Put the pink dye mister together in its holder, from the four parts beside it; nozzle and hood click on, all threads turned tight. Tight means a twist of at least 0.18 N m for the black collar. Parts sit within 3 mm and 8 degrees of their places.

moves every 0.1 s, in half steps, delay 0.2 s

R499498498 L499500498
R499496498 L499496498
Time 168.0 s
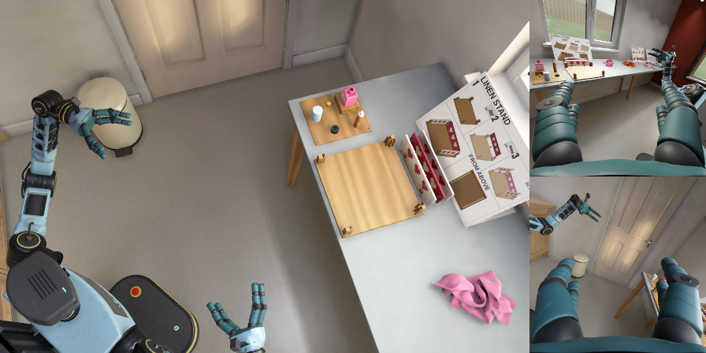C568 R488792287470507595586459530111t519434631i519566631m481566631r481434631e478859224 L398794404590507457459481411112t519566631i519434631m481434631r481566631e322850388

R499490498e500490500 L499490498e500490500
R499478498e500480500 L499478498e500478500
R497466500e498466501 L497466500e500466500
R496454498e500454500 L496454498e500454500
R496442498e502444499 L496442498e503446500
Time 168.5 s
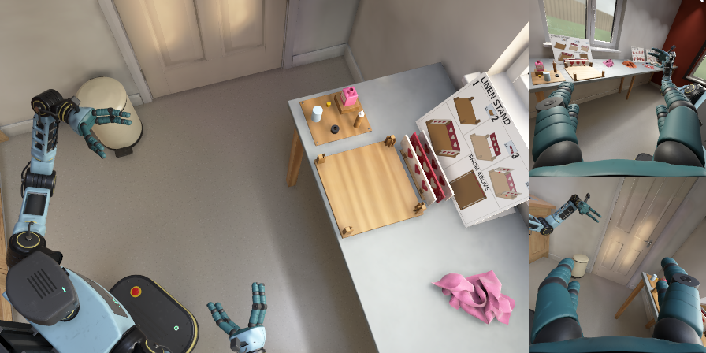C568 R488791287470507595586459530111t519434631i519566631m481566631r481434631e478858224 L398793404590507457459481411112t519566631i519434631m481434631r481566631e322848388

R499432498e506434498 L499432498e504436505
R499434498e504436499 L499434498e504438505
R499440498e502440499 L499438498e503442503
R499442498e500444500 L499442498e501444502
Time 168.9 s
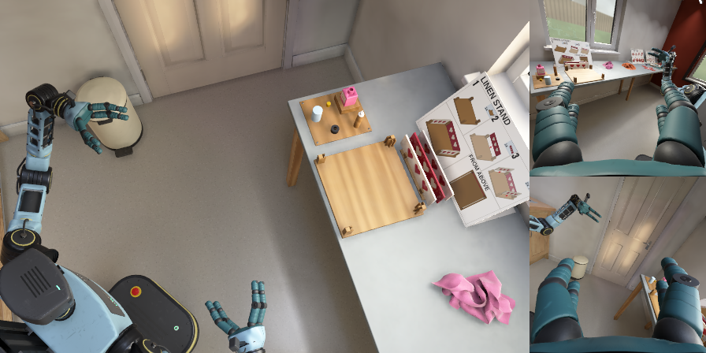C568 R488782287470507595586459530111t519434631i519566631m481566631r481434631e479849224 L398784404590507457459481411112t519566631i519434631m481434631r481566631e323840388

R499442498e500444500 L499442498e500444500
R499442498e500444500 L499442498e500444500
R497444500e500446500 L499444498e500446500
R496446498e500448500 L497446500e502448499
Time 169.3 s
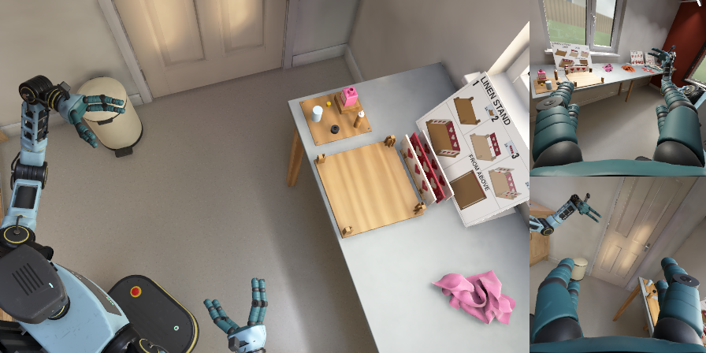C568 R488774287470507595586459530111t519434631i519566631m481566631r481434631e479840224 L398775404590507457459481411112t519566631i519434631m481434631r481566631e323831389

R496448498e498450501 L497448500e502450499
R497446497e500446500 L496446498e502446499
R499444498e500444500 L497444497e500444500
R499444498e500444500 L497444497e500444500
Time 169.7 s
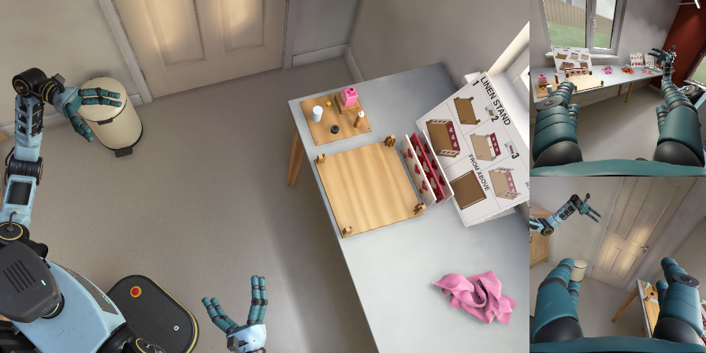C568 R488764287470507595586459530111t519434631i519566631m481566631r481434631e479831224 L398765404590507457459481411112t519566631i519434631m481434631r481566631e323822389

R499444498e500444500 L499444498e500444500
R499444498e500446500 L499444498e500444500
R497444500e500446500 L499444498e500446500
R497446500e500446500 L499446498e502446499
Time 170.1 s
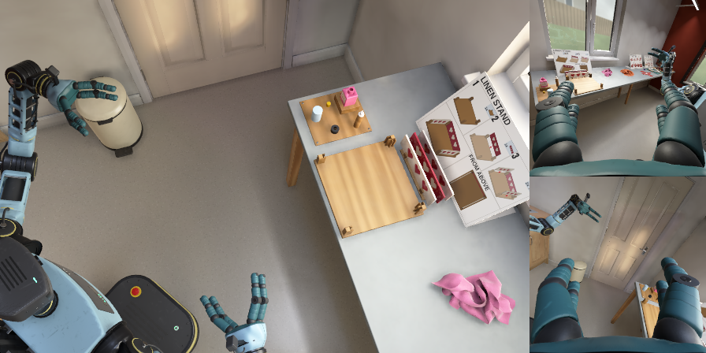C568 R488755287470507595586459530111t519434631i519566631m481566631r481434631e479822224 L398756404590507457459481411112t519566631i519434631m481434631r481566631e323813389

R496446498e498446501 L497446500e502446499
R497442497e500442500 L496442498e502444499
R497440497e500442500 L497440497e500442500
R499442498e500442500 L497442497e500444500
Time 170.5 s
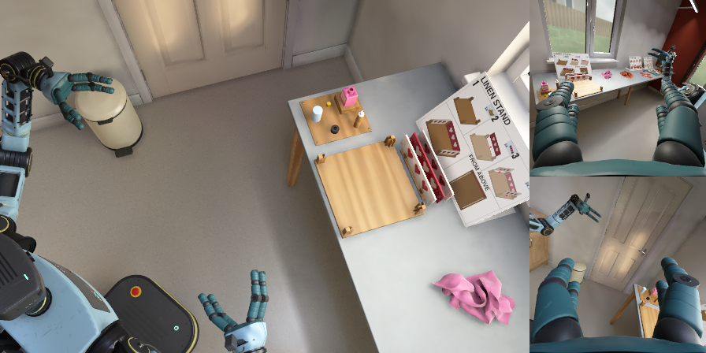C568 R488746287470507595586459530111t519434631i519566631m481566631r481434631e479813224 L398748404590507457459481411112t519566631i519434631m481434631r481566631e323804389

R499448498e497448503 L499450498e499448498
R499458498e495458504 L497460500e499456496
R497472500e495470504 L497472500e499468496
R497484500
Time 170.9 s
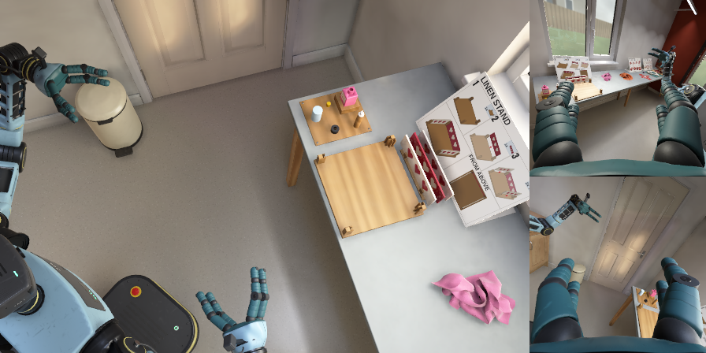C568 R488737287470507595586459530111t519434631i519566631m481566631r481434631e479804224 L398739404590507457459481411112t519566631i519434631m481434631r481566631e323795388

L499492498
hold
hold
hold
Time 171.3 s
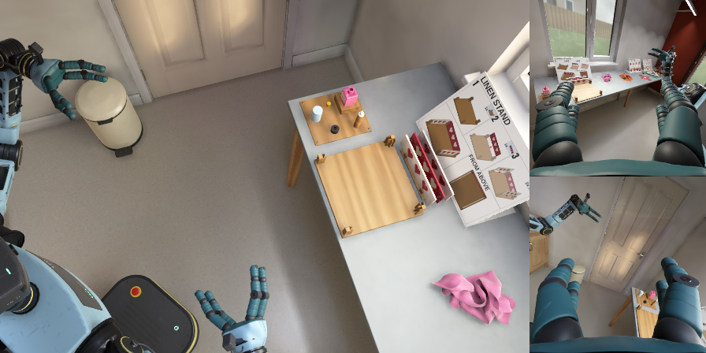C568 R488734287470507595586459530111t519434631i519566631m481566631r481434631e478801224 L398735404590507457459481411112t519566631i519434631m481434631r481566631e322791388

R497498497
B501501499
B505502497
B511505494
B517508491
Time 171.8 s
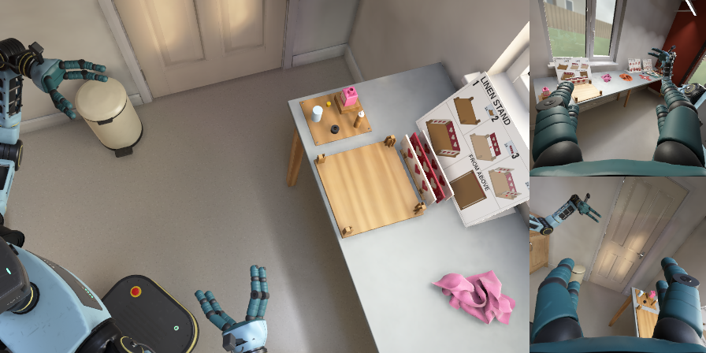C568 R488733287470507595586459530111t519434631i519566631m481566631r481434631e478800224 L398735404590507457459481411112t519566631i519434631m481434631r481566631e323791388

B522510488
B526512486
B531514483
B536515480
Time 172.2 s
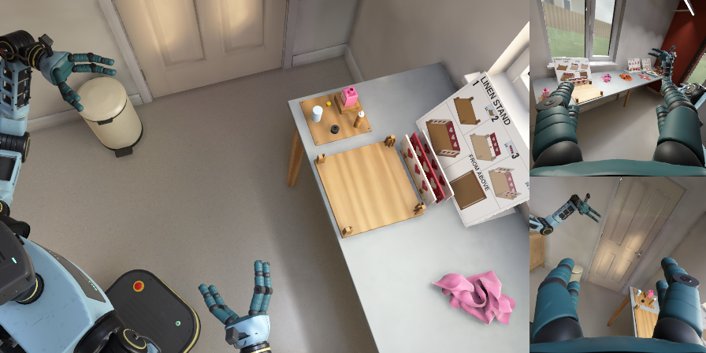C568 R490733291473506596587459528111t519434631i519566631m481566631r481434631e479800229 L404735410589507454456481412112t519566631i519434631m481434631r481566631e328791397

B540517478
B544520476
B548521474
B551522472
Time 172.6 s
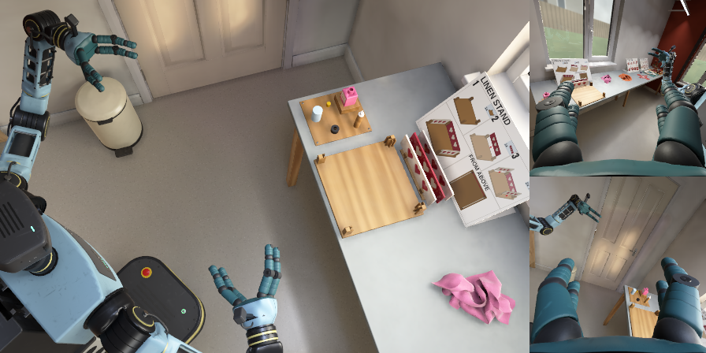C568 R496733300478506597588459522111t519434631i519566631m481566631r481434631e481800238 L416735424586507449451481415112t519566631i519434631m481434631r481566631e340791415

B554523471
B556524469
B558525468
B560526467
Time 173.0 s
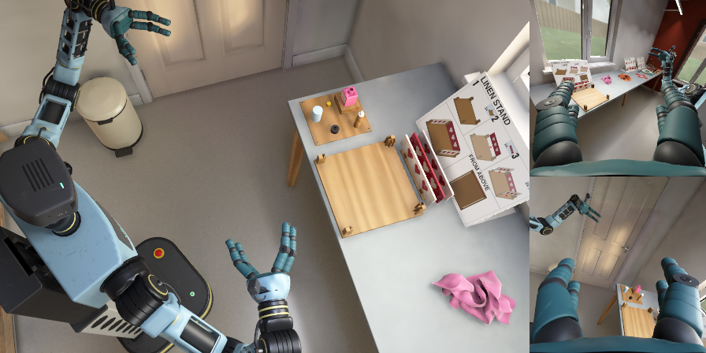C568 R505733313487507599590459515111t519434631i519566631m481566631r481434631e484800252 L436735443581507442444481419112t519566631i519434631m481434631r481566631e359791440

B561526467
B561526467
B561526467
B561526467
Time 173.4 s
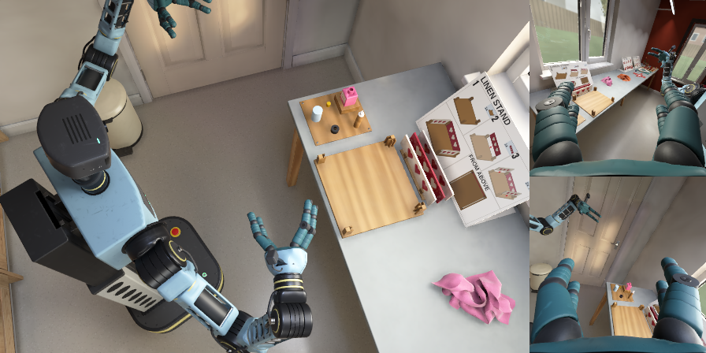C568 R517733326497507600591459506111t519434631i519566631m481566631r481434631e490800268 L462735463575507434436481425112t519566631i519434631m481434631r481566631e385791468

B560526467
B559525468
B557524469
B554523471
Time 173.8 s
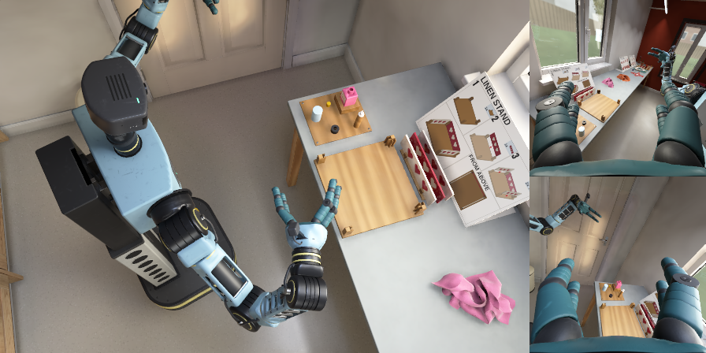C568 R530733339507507600591459496111t519434631i519566631m481566631r481434631e498800284 L489735480568507427429481432112t519566631i519434631m481434631r481566631e413791493

B551522472
B548521474
B544520476
B540518478
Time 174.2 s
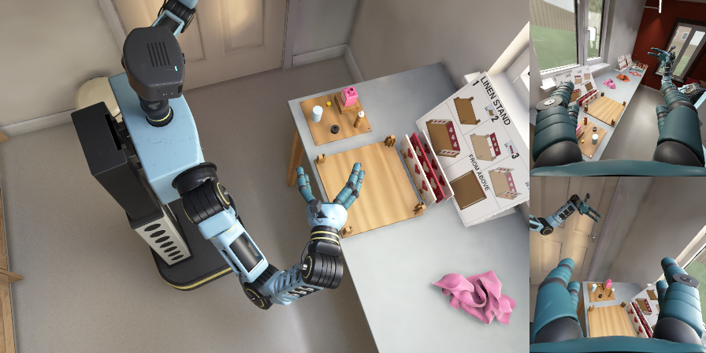C568 R544733349516507598590459488111t519434631i519566631m481566631r481434631e506800297 L516735493561507421423481439112t519566631i519434631m481434631r481566631e441791513

B536516480
B532514482
B527512485
B522510488
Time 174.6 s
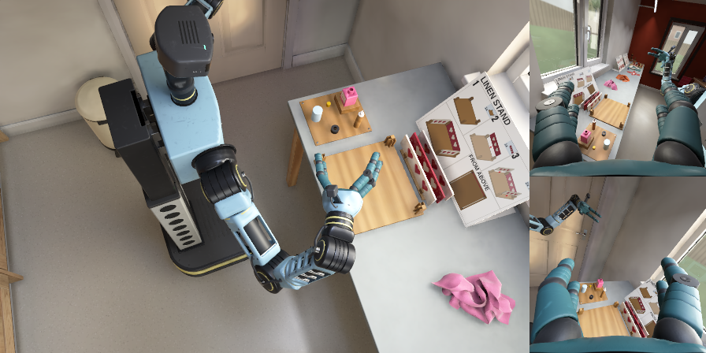C568 R554733355523507597589459482111t519434631i519566631m481566631r481434631e513800306 L536735502555507417419481445112t519566631i519434631m481434631r481566631e463791526

B516507491
B511505494
B506503497
hold
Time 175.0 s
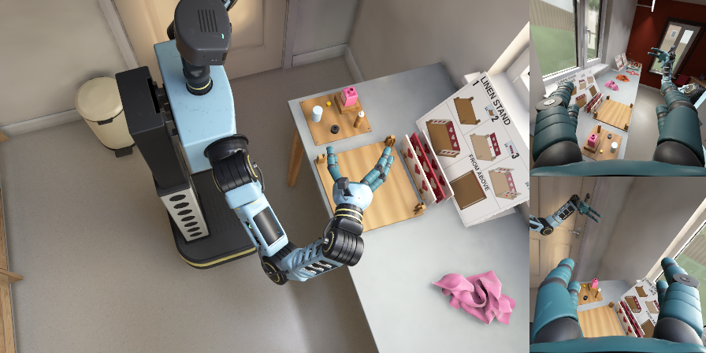C568 R561733359527507596588459478111t519434631i519566631m481566631r481434631e518800311 L548735505552507415417481448112t519566631i519434631m481434631r481566631e476791533

L496498498
hold
hold
hold
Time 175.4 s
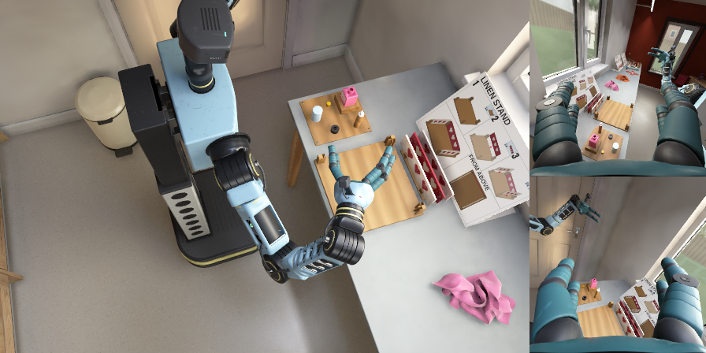C568 R561733359527507596588459478111t519434631i519566631m481566631r481434631e518800312 L550735506551507415416481448112t519566631i519434631m481434631r481566631e478791534

hold
hold
hold
L510506481504498505500t500494500i500506500m500506500r500494500
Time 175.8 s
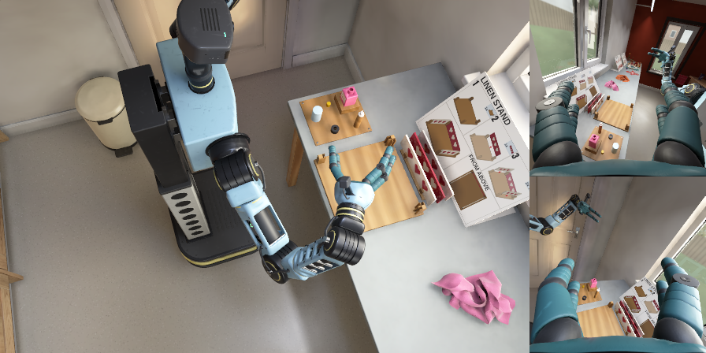C568 R561733359527507596588459478111t519434631i519566631m481566631r481434631e518800312 L550735506551507415417481448112t519566631i519434631m481434631r481566631e478791534

L528516462510494510500t500488500i500512500m500512500r500488500
L546532436518492516500t500488500i500512500m500512500r500488500
L559546418523488522500t500489500i500511500m500511500r500489500
L564562408527486524500t500489500i500511500m500511500r500489500
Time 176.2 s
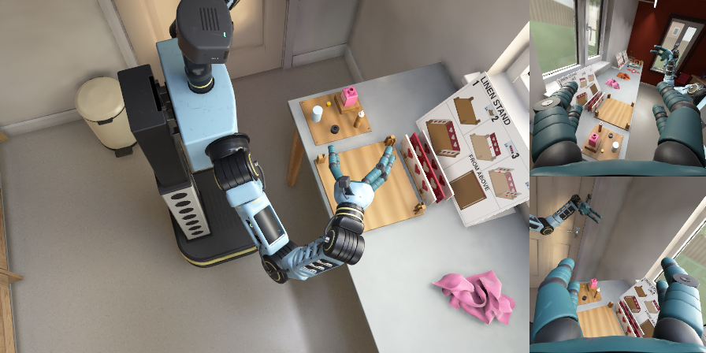C568 R561733359527507596588459478111t519434631i519566631m481566631r481434631e518800312 L553737502552511416418480446100t519557631i519442631m481442631r481558631e479791534

L566572407527486524500t500489500i500511500m500511500r500489500
L563582410528488521500t500489500i500511500m500511500r500489500
L558588413528488521500t500489500i500511500m500511500r500489500
L555596419526488520500t500489500i500511500m500511500r500489500
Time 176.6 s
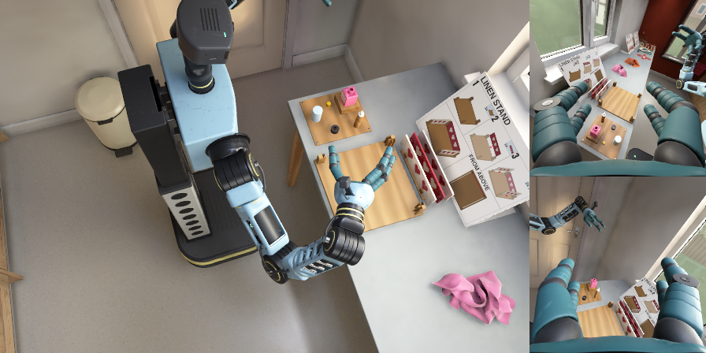C568 R561733359527507596588459478111t519434631i519566631m481566631r481434631e518800312 L564747488555530422425478438074t519544631i519454631m481454631r481546631e483788533

L553600423527488517500t500488500i500511500m500511500r500489500
L548606427525490515500t500488500i500512500m500512500r500488500
L547610431527490514500t500488500i500512500m500512500r500488500
L542614434526492512500t500494500i500512500m500512500r500488500
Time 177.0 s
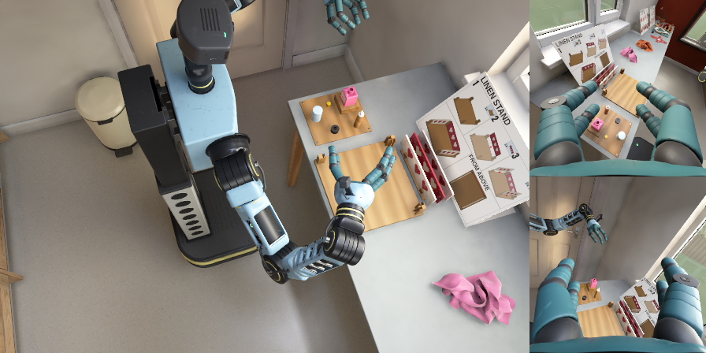C568 R561733359527507596588459478111t519434631i519566631m481566631r481434631e518800312 L573763475555547431431479431047t519530631i519466631m481466631r481534631e488788530

L539618437525492511500t500496500i500506500m500506500r500494500
L537620441523494509500t500498499i500502499m500502499r500498499e526528463
L536622442522494508500t500494498i500507498m500507498r500493498
L534624446522496505500t500499500i500502500m500502500r500498500
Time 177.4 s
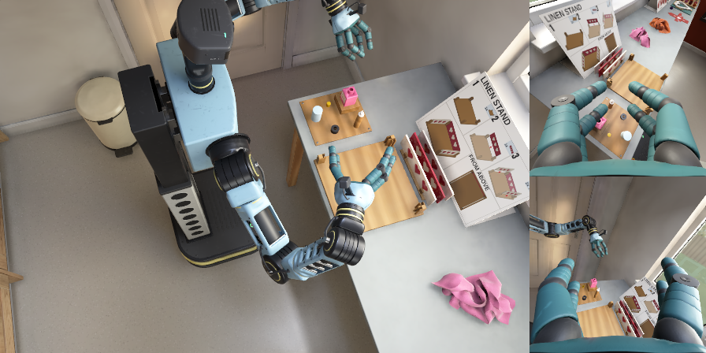C568 R561733359527507596588459478111t519434631i519566631m481566631r481434631e518800312 L581782465554560441435484425027t519521631i519478632m481478632r481522632e493790525

L531628449522496505500
L530628452523498502500
L527626454521498501500
L524612463518500500500
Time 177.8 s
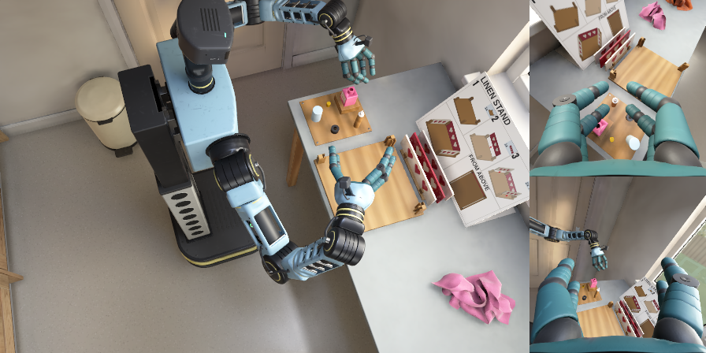C568 R561733359527507596588459478111t519434631i519566631m481566631r481434631e518800312 L587802456552569450438491422023t519519631i519480631m481480631r481520631e497795519

L519592469514500499500
L512564480
L505542488506500498500
L502522493
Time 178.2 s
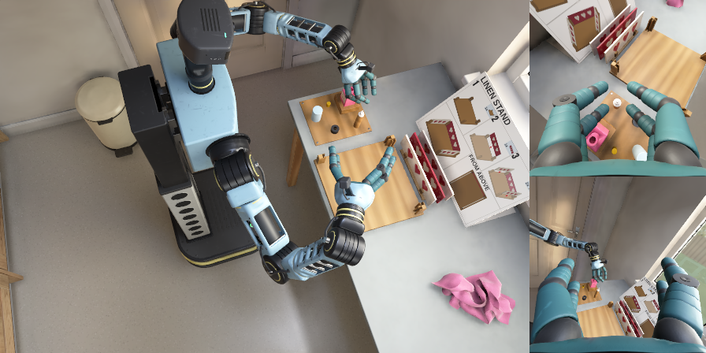C568 R561733359527507596588459478111t519434631i519566631m481566631r481434631e518800312 L591820450552574457437498422024t519520631i519480631m481480631r481520631e499799513

hold
hold
hold
hold
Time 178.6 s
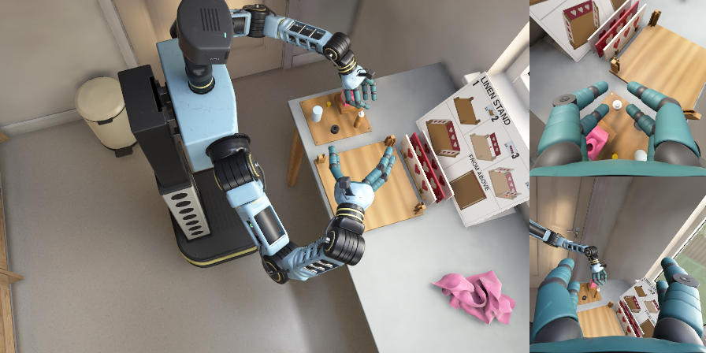C568 R561733359527507596588459478111t519434631i519566631m481566631r481434631e518800312 L592824449553574458437500422024t519520631i519480631m481480631r481520631e500800511

hold
hold
L494498502
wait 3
L497498503
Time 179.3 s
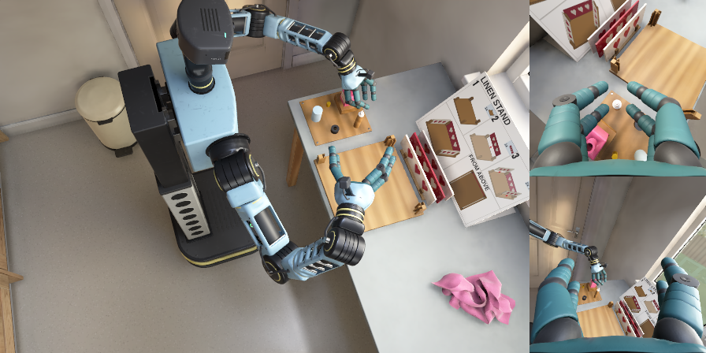C568 R561733359527506596588459478111t519434631i519566631m481566631r481434631e518800312 L592824449553574458438500422024t519520631i519480631m481480631r481520631e500800512

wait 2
L500514500
L505532496
L508552494
L512564493
L511560494e499522477
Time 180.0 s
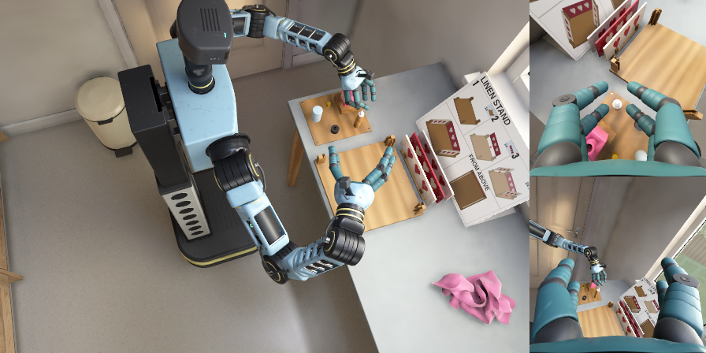C568 R561733359527506596588459478111t519434631i519566631m481566631r481434631e518800312 L592826448553574458437500422024t519520631i519480631m481480631r481520631e500801511

L506550495e499520480
L502532496
L500520497
L499510498
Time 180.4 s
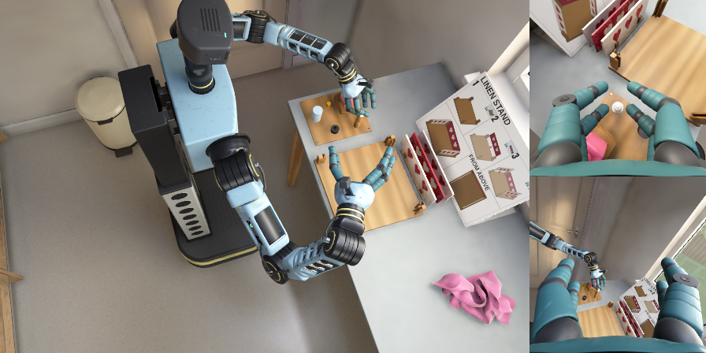C568 R561733359527507596588459478111t519434631i519566631m481566631r481434631e518800312 L594835447552574458437500422024t519520631i519480631m481480631r481520631e499804508

hold
hold
hold
hold
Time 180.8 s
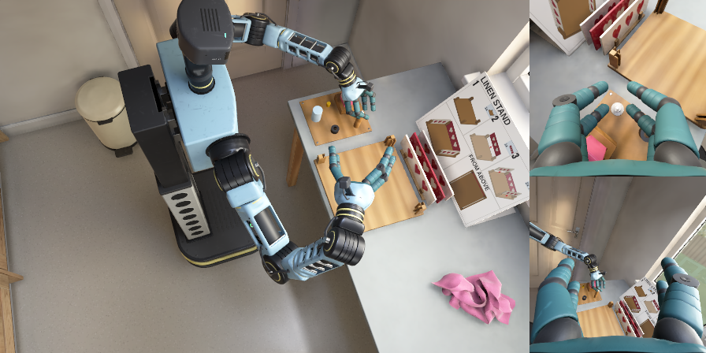C568 R561733359527507596588459478111t519434631i519566631m481566631r481434631e518800312 L595838447553574458437500422024t519520631i519480631m481480631r481520631e499805507

Lt500495500i500506500m500506500r500494500
hold
Lt500495500i500506500m500506500r500494500
Lt500498499i500502499m500502499r500498499
Lt500493497i500511496m500511496r500489496
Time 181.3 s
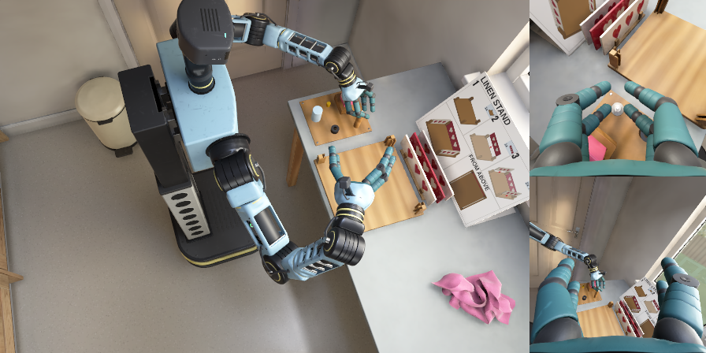C568 R561733359527506596588459478111t519434631i519566631m481566631r481434631e518800312 L595838447553574458437500422015t519516631i519484631m481484631r481516631e499805507

Lt500499500i500501500m500501500r500499500
Lt500494498i500510496m500510496r500490496
Lt500489496i500517492m500520491r500480491
Lt500486493i500522488m500525487r500475487
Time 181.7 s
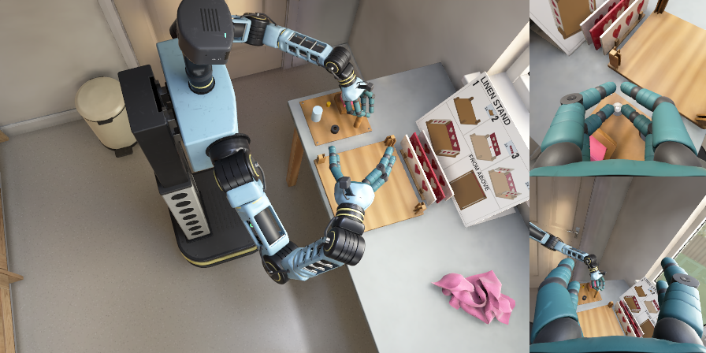C568 R561733359527506596588459478111t519434631i519566631m481566631r481434631e518800312 L595838447553574458437500422005t519512630i519490630m481487631r481513631e499805507

Lt500491495i500514492m500521489r500479489
L497488503t500505503i500492504m500499501r500501501
L497468503t500506503i500491504
L498442501m500499501r500501501
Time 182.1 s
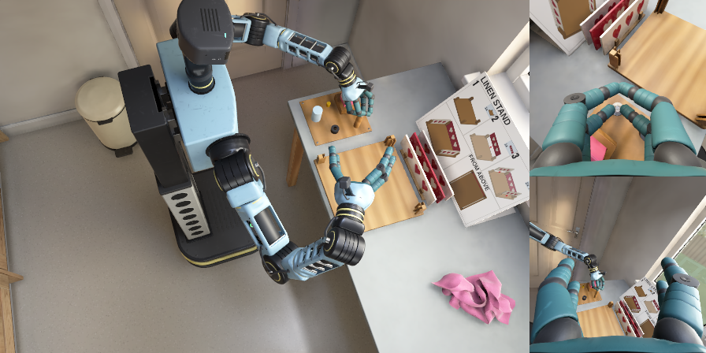C568 R561733359527506596588459478111t519434631i519566631m481566631r481434631e518800312 L595838447553574458437500422000t519507628i519496627m481489630r481511630e499805507

L497418500
L497400500m500501500
L496388501r500499500
L491390518t500499500i500501500m500502500
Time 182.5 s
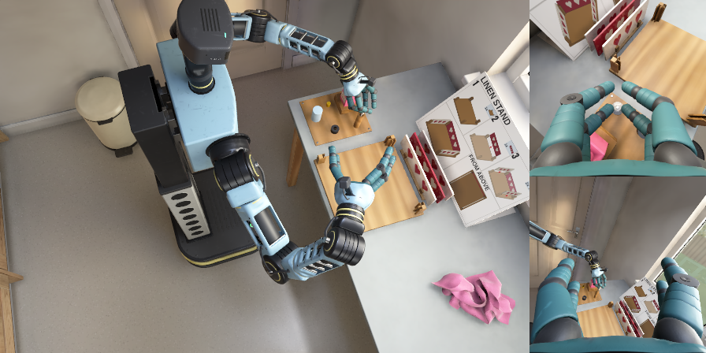C568 R561733359527506596588459478111t519434631i519566631m481566631r481434631e518800312 L595829447553574458438500422008t519513631i519488631m481487632r481513631e500803508

L483404542r500498500
L474428576e480480542
L464456602m500502499
L461482607r500498499
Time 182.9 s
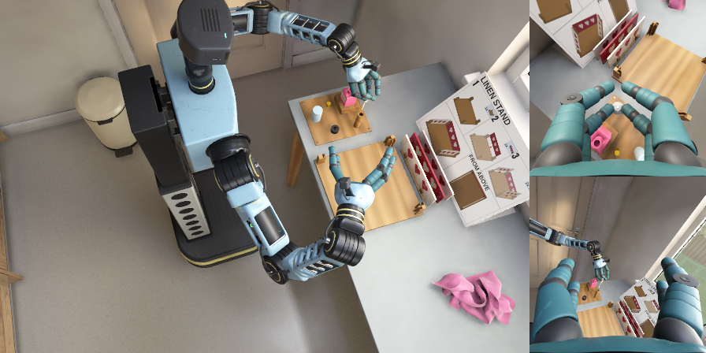C568 R561734358527506596588459478111t519434631i519566631m481566631r481434631e518800312 L594812450553574458438500422007t519512631i519488631m481487632r481513632e503796511

L467504592501500502500r500497499
L476516566m500502499
L485522538r500497499
L492520519m500503499
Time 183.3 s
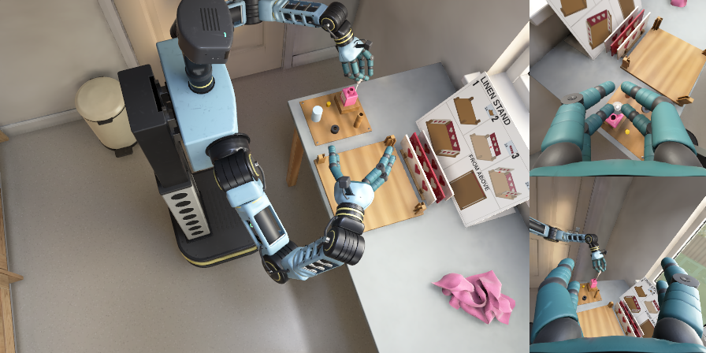C568 R561733359527507596588459478111t519434631i519566631m481566631r481434631e518800312 L588809466553574458438500422007t519512631i519489631m481487632r481513632e496795520

Lr500497498
hold
hold
hold
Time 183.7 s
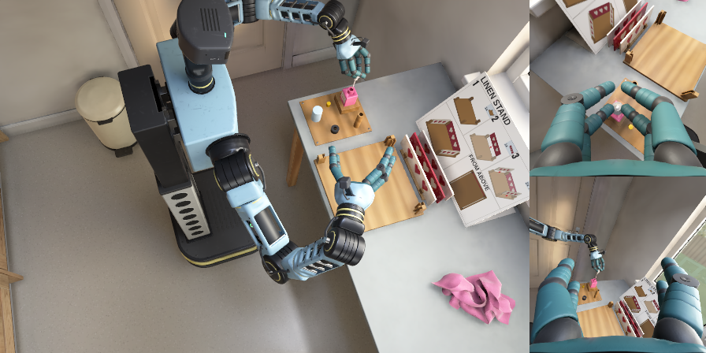C568 R561733359527506596588459478111t519434631i519566631m481566631r481434631e518800312 L587812469552574458438500422007t519512631i519489631m481487631r481512631e492796522

Lr500497499
hold
Lm500504498
hold
L500502503
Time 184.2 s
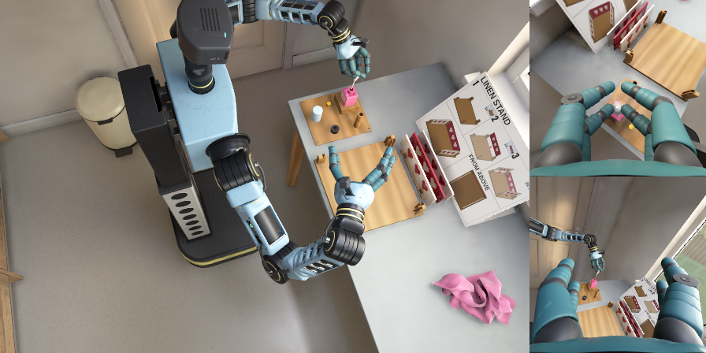C568 R561733359527506596588459478111t519434631i519566631m481566631r481434631e518800312 L587812469552574459438500422007t519512631i519489631m481487631r481512631e492796522

L501504504r500496499
L498514504
L497526503
L497542503
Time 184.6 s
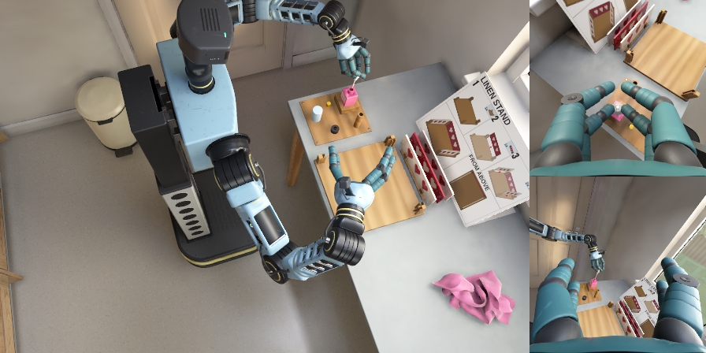C568 R561733359527506596588459478111t519434631i519566631m481566631r481434631e518800312 L587813469552574459438500422007t519512631i519489631m481488631r481512631e492796522

L496554501
L496562501
L494564499m500504499
L496558501
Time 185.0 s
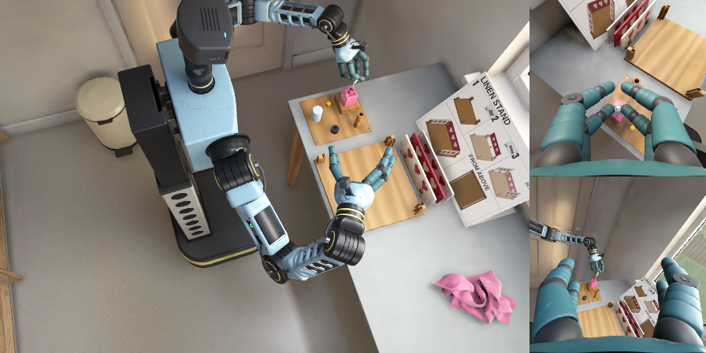C568 R561733359527506596588459478111t519434631i519566631m481566631r481434631e518800312 L588818470552575459438500422007t519512631i519489631m481488631r481512631e491798522

L496552501r500495499
L496542501m500504499
L496534501
L497522500
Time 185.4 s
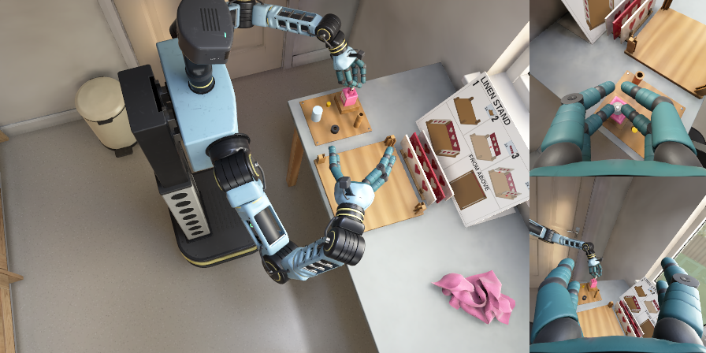C568 R561733359527507596588459478111t519434631i519566631m481566631r481434631e518800312 L587828470552574459438500422007t519512631i519489631m481488631r481512631e489801522

L497516500
Lr500496498
hold
hold
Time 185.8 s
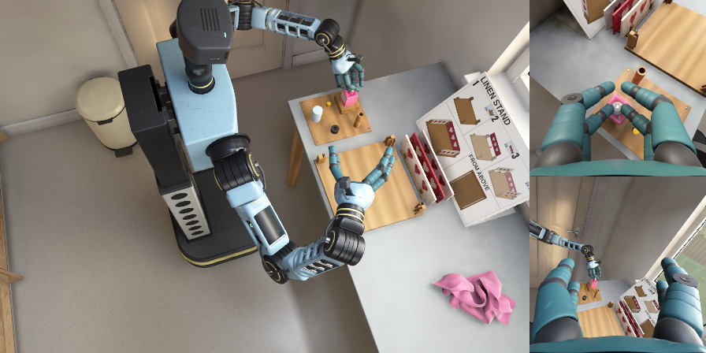C568 R561733359527507596588459478111t519434631i519566631m481566631r481434631e518800312 L587833469552574459438500422007t519512631i519489631m481488631r481512632e488803521

hold
Lm500505499
Lt500511500i500488500m500493499r500508499
Lm500490499r500511499
Lm500489499r500512499
Lt500504500m500493500r500507500
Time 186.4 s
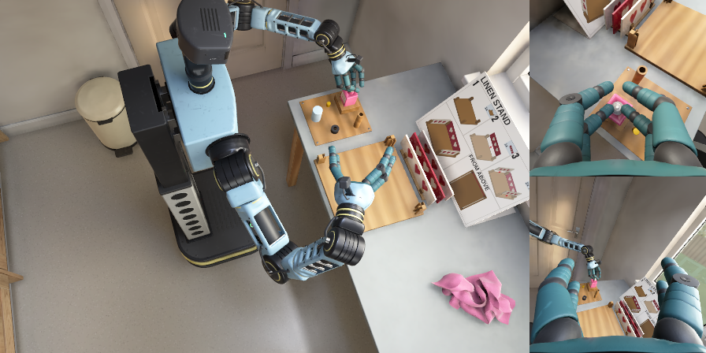C568 R561733359527506596588459478111t519434631i519566631m481566631r481434631e518800312 L587834469552575459438500422017t519517631i519484631m481486631r481514631e488803521

Lr500503501
hold
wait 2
L492480496t500504500i500496500m500496500r500504500
L484464487500502500500
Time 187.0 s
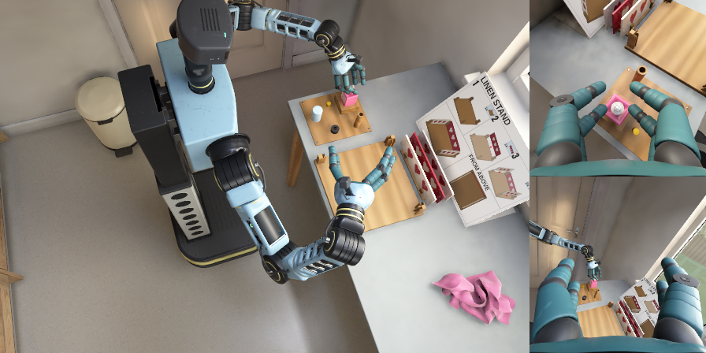C568 R561733359527506596588459478111t519434631i519566631m481566631r481434631e518800312 L587834469552574459438500422030t519523631i519477631m481477631r481523631e488803521

L467460463500504500500r500503500
L446472438501508502500e496508498
L431484419501508502500
L425498412501508502500
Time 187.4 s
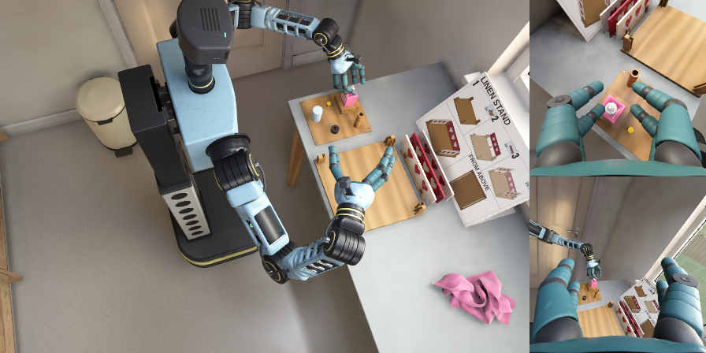C568 R561733359527506596588459478111t519434631i519566631m481566631r481434631e518800312 L584829466552575458437500422037t519527631i519473631m481473631r481527631e488802522

L432520411500510503500m500502500
L443546412500510503500m500514499
L468570433500508503500m500505500
L489586455500506503500
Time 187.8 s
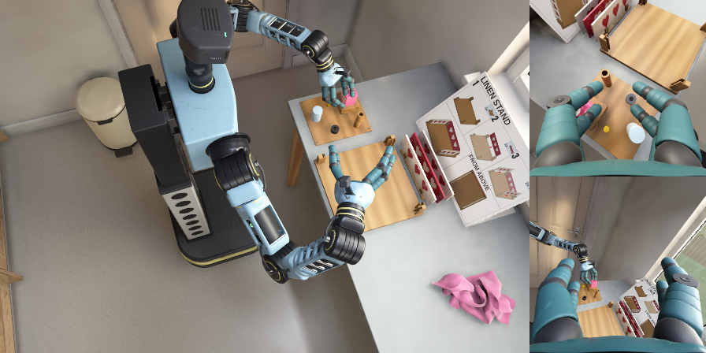C568 R561733359527507596588459478111t519434631i519566631m481566631r481434631e518800312 L573830452549575457433501425038t519527631i519473631m481470631r481527631e486805521

L501584473501506502500
L503572485
L502552490
L502532496500502500500
